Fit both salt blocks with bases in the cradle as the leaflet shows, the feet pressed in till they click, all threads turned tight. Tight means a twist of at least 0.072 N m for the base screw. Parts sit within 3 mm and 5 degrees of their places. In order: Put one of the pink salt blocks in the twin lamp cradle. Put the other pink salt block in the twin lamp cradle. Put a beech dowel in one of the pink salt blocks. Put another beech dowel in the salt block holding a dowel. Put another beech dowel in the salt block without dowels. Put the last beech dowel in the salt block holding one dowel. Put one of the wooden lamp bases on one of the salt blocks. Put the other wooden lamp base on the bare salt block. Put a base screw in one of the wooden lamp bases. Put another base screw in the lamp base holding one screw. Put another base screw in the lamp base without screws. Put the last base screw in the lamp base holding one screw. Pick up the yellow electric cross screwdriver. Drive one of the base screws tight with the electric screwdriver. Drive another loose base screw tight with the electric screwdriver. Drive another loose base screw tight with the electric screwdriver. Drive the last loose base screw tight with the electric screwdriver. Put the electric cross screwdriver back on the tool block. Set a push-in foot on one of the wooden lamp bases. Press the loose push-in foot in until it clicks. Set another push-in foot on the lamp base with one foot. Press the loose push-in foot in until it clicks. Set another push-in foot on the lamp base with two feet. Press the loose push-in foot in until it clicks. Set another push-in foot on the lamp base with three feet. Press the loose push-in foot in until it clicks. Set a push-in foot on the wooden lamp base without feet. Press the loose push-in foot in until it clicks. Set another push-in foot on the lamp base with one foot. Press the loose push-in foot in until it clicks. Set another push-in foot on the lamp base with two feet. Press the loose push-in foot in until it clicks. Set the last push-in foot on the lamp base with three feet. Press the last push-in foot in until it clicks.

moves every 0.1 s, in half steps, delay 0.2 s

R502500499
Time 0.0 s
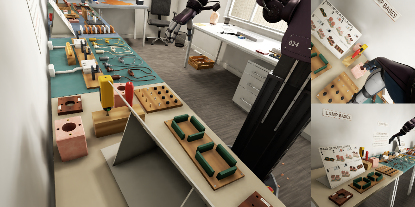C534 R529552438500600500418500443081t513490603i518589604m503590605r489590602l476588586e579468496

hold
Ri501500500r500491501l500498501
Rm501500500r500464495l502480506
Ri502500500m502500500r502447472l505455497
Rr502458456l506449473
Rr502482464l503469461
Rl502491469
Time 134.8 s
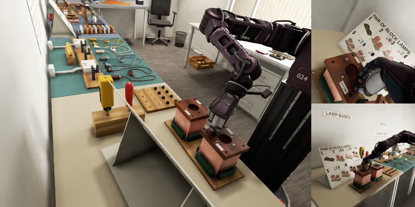C534 R558595356500600500430500428023t512520605i519555605m505557606r492534554l482534548e557532436

R502490499m500499500
R501476502l500499501
R495468512
R485472527
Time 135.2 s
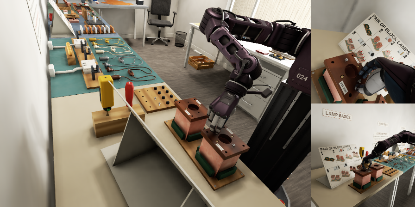C534 R558594356500600500430500428023t512521605i520557605m505557606r492534555l482534549e557532436

R472480549e503486563
R458484572e508490587
R446484588e515496604
R442486595e522504608
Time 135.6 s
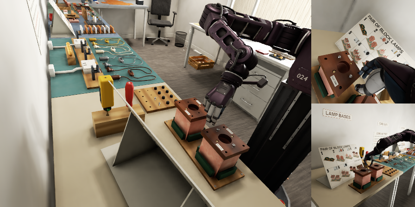C534 R554589363500600500430500428023t512521605i520557605m505556606r492534555l482533550e557529443

R440492598e529508602
R440496598
R441500600
R441506600
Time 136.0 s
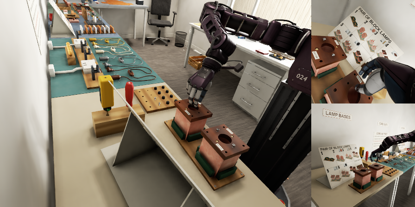C534 R542587382500600500430500428023t512521605i520557605m505556606r492534555l482533550e561530463

R439510598
R439516598
R440522596
R442530595
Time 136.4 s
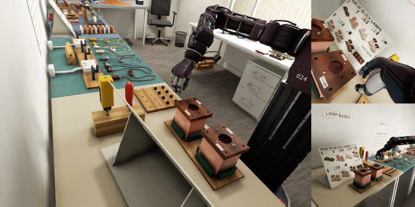C534 R530588402500600500430500428023t512521605i520557605m505556606r492534555l482533550e569534480

R445540591
R447552586
R453566576
R458582566e497508497
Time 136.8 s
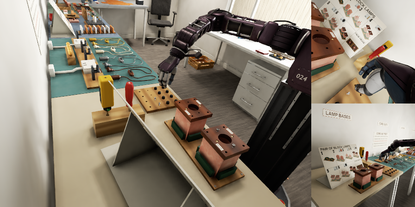C534 R518595421500600500430500428023t512521605i520557605m505556606r492534555l482533550e576539488

R470590548e485508485
R483588530e481510478
R493574512
R499554504
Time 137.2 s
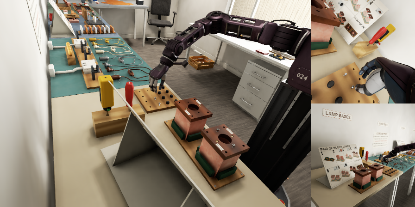C534 R511612433500600500430500428023t512521605i520557605m505556606r492534555l482533550e575541488

R502534499
hold
R501502498
hold
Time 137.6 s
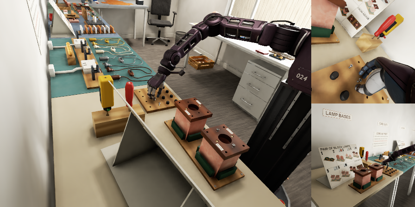C534 R510622435500600500430500428023t512521605i520557605m505556606r492534555l482533550e572543484

hold
Rt500506500i500495500m500494500
R504498499
Rt500506500i500494500m500494500
Rt500506500i500494500m500494500
Rt500505500i500494500m500494500
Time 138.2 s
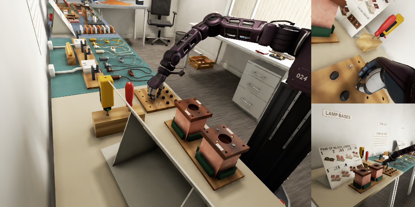C534 R510622435500600500430500428015t512525605i520554606m505552606r492534555l482533550e572543484

Rt500506500i500494500m500494500
R501496498t500506499i500494499m500495499
R501484498t501504499i499497499m500498499
R501468498t501505498r500500498l500500499
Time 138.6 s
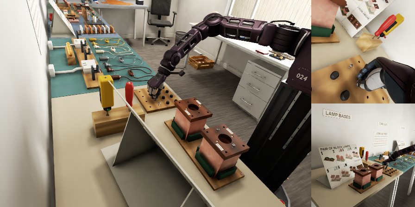C534 R510622435500600500430500428003t512531605i521547606m505545606r492534555l482533550e572543484

R505448496l500500498
R509432493r500500498
R514416484t501504499r500500498l501501498
R522404469
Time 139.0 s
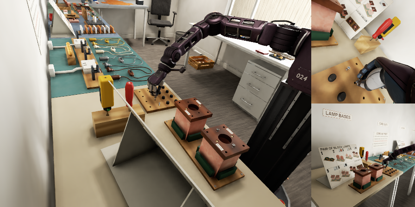C534 R510618434500600500430500428001t512532605i520547606m506544606r492534554l482533549e574542486

R532406451
R543416438
R552430425
R558444417
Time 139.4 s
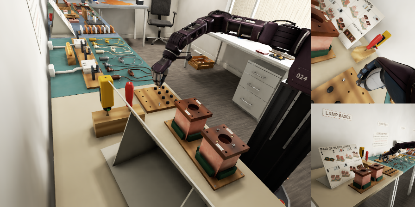C534 R514599429499600500430500428001t512532605i520547606m506544606r492534552l483534547e577540490

R560458412e480478472
R564470409e474474466
R565478407
R567488406
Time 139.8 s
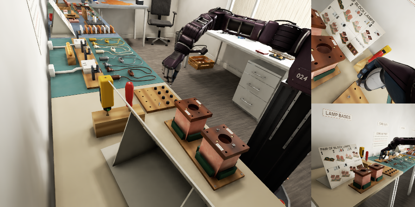C534 R524587413499600500430500428001t512532605i520547606m506544606r492534552l483534547e575537487

R565496405
R563502407
R559510415e467480426
R552514427
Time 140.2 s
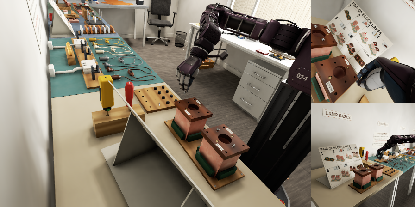C534 R537584395499600501430500428001t512532605i520547606m506544606r492534552l483534547e568532477

R538518450
R521518473
R509512489
hold
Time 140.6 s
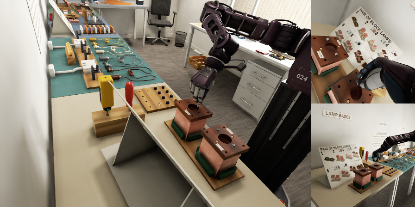C534 R547587380500600501430500428001t512532605i520547606m506544606r492534552l483534547e562529463

hold
hold
R506506498
R506512498
R506512498
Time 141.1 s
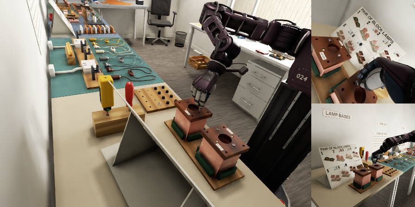C534 R548588379500600500430500428001t512532605i520547606m506544606r492534552l483534547e561530462

R502508499
R499506498
R498506499
R498506499
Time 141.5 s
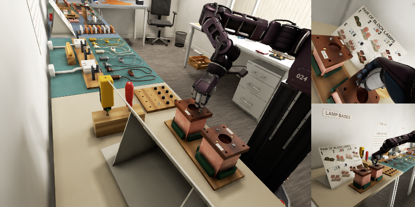C534 R548591378500600500430500428001t512532605i520547606m506544606r492534552l483534547e561531461

R498504499
hold
hold
R502500499
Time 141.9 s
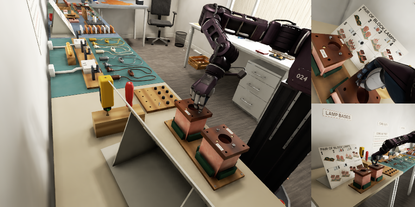C534 R547592378500600500430500428001t512532605i520547606m506544606r492534552l483534547e561532461

hold
hold
R502504499
R504510499
R504514499
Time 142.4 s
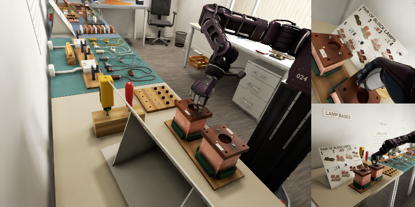C534 R547592378500600500430500428001t512532605i520547606m506544606r492534552l483534547e561532461

R504512499
hold
hold
R502502499
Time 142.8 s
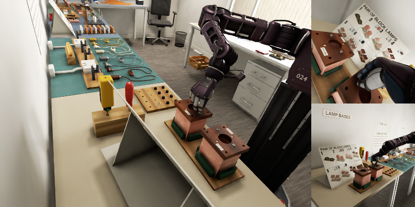C534 R547594378500600500430500428001t512532605i520547606m505544605r492534552l483534547e560533461

hold
hold
hold
Rt500503499m500501500
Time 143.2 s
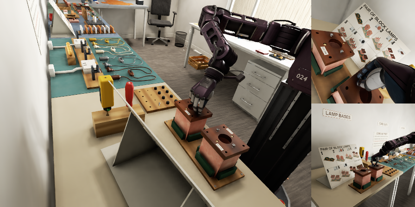C534 R547595378500600500430500428001t512532605i520547606m505544605r492534552l483534547e560533461

Rt500501500i500499500m500501500
Rt500499500i500501500
Rt500497500i500503500m500503500
Rt501495500i500505500m500505500
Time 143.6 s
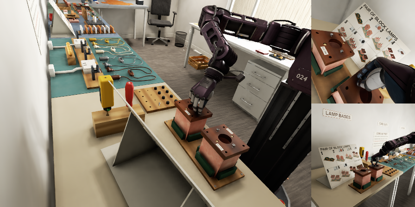C534 R547595378500600500430500428002t512532605i520548606m505545605r492534552l483534547e560533461

R504498499t501490500i499510500m500514500r500500502l500500501
Rt501492500i500507499m500510500
Ri500504499l500499502
Rt500499500m500501500r500500502l500499502
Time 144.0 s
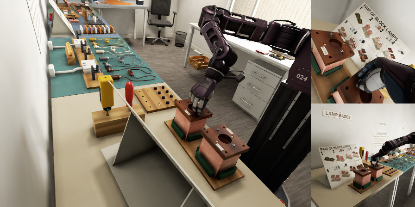C534 R547595378500600500430500428014t513526605i520553606m505551605r492534552l482534547e560533461

hold
R502496499i500499500l500500501
R502484499
R499472502
R493470512
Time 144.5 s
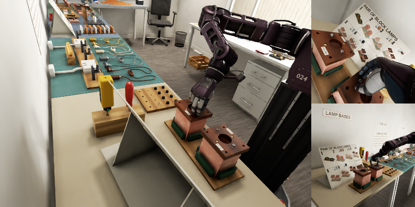C534 R548595378500600500430500428023t513522605i520557605m505557605r492534555l482533550e560533461

R482474526
R467480547
R454482565e527502567
R445486578e533506572
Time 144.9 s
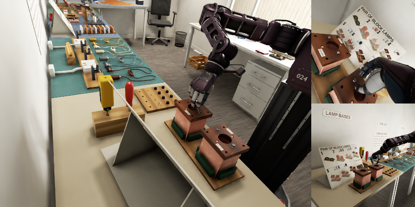C534 R546590380500600500430500428022t513522605i520556605m505557605r492534555l482533550e562531464

R440494583e537508571
R439504586
R439514586
R440526583
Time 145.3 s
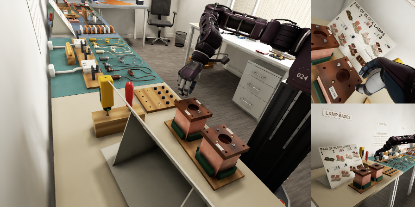C534 R535587396500600500430500428022t513522605i520556605m505557605r492534555l482533550e568532477

R445540578
R451558570
R457572560
R466586547500500500500
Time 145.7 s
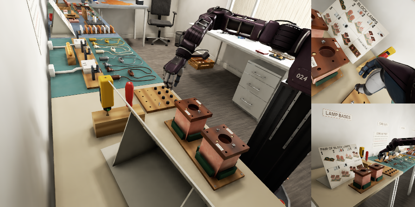C534 R523592413500600500430500428022t513522605i520556605m505557605r492534555l482533550e574537486

R476592534
R488588518
R496574507
R501558502
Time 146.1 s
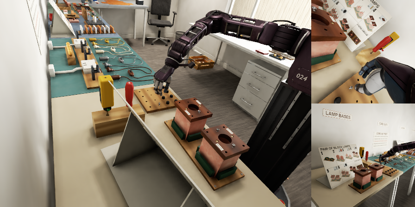C534 R516609423501600500430500428022t513522605i520556605m505557605r492534555l482533550e573540486

R501540502
R502520499
hold
R503500497
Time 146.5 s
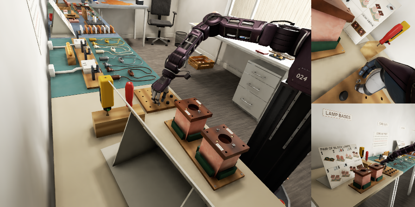C534 R515621424500600500430500428022t513522605i520556605m505557605r492534555l482533550e571543482

hold
hold
Rt500507499i500495500m500495500
hold
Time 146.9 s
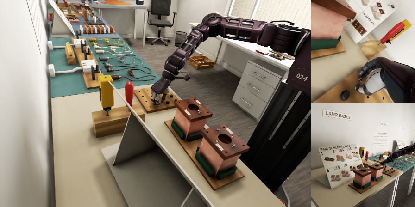C534 R515622424500600500430500428022t513522605i520556605m505557605r492534555l482533550e571544482

R502498499t500506500i500495500m500495500
Rt500504500i500495500m500495500
Rt500503500i500495500m500495500
Rt500504500i500495500m500495500
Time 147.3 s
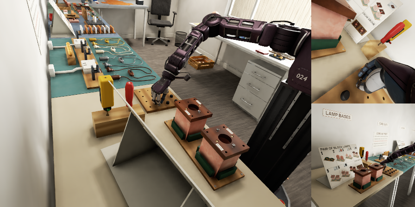C534 R515622424500600500430500428010t513528604i520551605m505552605r492534555l482533550e571544482

Rt500504500i500495500m500495500
Rt500501500i500495500m500494500
Rt500504499i499498499m500498499
Rr500500498l500500498
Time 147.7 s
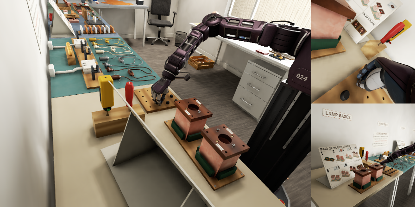C534 R515622424500600500430500428003t513531605i521546606m506546606r492534555l482533550e571544482

R502492499t500505498i499500499
R501478498m500500499r500500498
R503462497
R505446496
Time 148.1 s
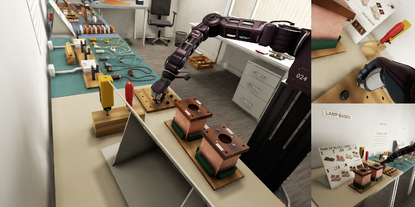C534 R515621424500600500430500428002t513532604i520546606m506546605r492534554l482533548e571543482

R510432491t500502499r499501499l500501499
R515416481
R528410467
R539412456
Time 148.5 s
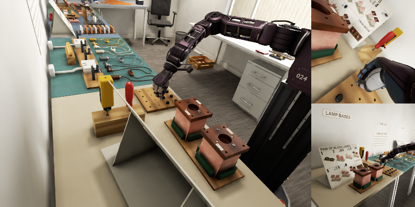C534 R516610423500600500430500428002t513532604i520546606m506547605r492534552l482533547e573542485

R548424443
R554436435
R560450427
R566462423e479478471
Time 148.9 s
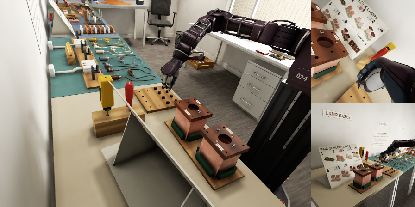C534 R524593414500600500430500428002t513531604i520546606m506547605r491535552l482534547e575539487

R564474426e475476463
R555488437
R540500451
R525510470
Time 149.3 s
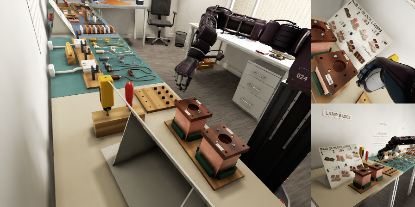C534 R536587399500600500430500428002t513531604i520546606m506547605r491535552l482534547e571535482

R513514486
hold
hold
hold
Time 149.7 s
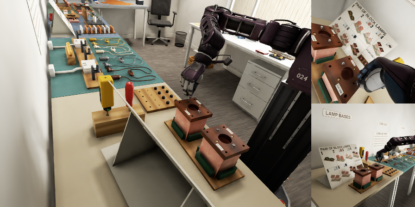C534 R540588394500600500430500428002t513531604i520546606m506547605r491535552l482534547e568534477

R504504499
R506510498
R506512498
R502510499
R499506498
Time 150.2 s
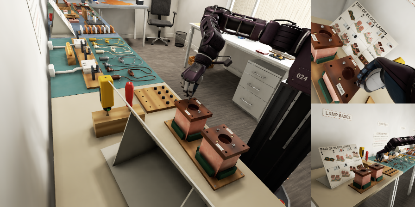C534 R540589394500600500430500428002t513531604i520546606m506547605r491535552l482534547e567535477

R498506499
R498504499
R498504499
R499502498
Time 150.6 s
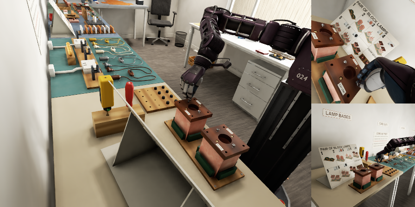C534 R540591394500600500430500428002t513531604i520546606m506547605r491535552l482534547e567535477

hold
hold
R502506499
R504512499
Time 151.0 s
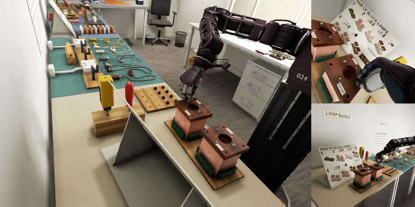C534 R539592394500600500430500428002t513531604i520546606m506547605r491535552l482534547e567535476

R504514499
R504512499
hold
hold
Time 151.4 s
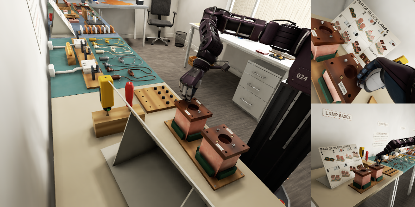C534 R540594394500600500430500428002t513531604i520546606m506547605r491535552l482534547e567536476

hold
Rt501502500
R502500499t500501500i500499500
Rt500499500i500501500m500501500
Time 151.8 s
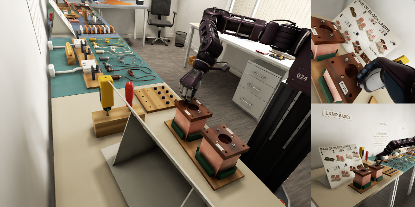C534 R540595394500600500430500428002t513531604i520546606m506547605r491535552l482534547e567536476

Rt500497500i500503500m500504500
Rt500495500i500506500m500506500
Rt500491500i500510500m500509500r500500501l500500501
Rt500493500i500508500r500499502l500499502
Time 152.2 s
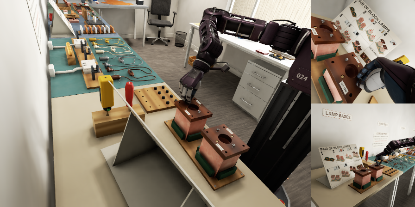C534 R540595394500600500430500428005t513530604i520547606m506548605r491535552l482534547e567536476

Rt500496500i500504500r500499503
Rr500500502l501499502
Rr500500501
R502494499
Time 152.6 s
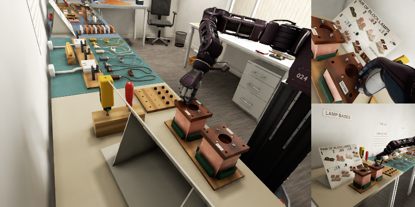C534 R540595394500600500430500428022t513522604i520557606m506557605r491534555l482533549e567536476

R502474499500496500500
R504452499500490500500
R504438499500480500500
R504434501500472500500
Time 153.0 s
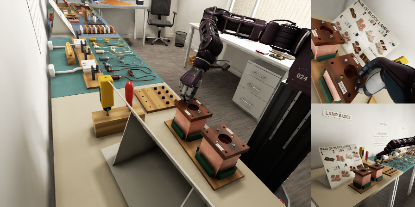C534 R540592394500600500432500427023t513522604i520556606m506557605r491534555l482532550e567536477

R504440501500472500500
R504450501500476500500
R504470499
R501488498
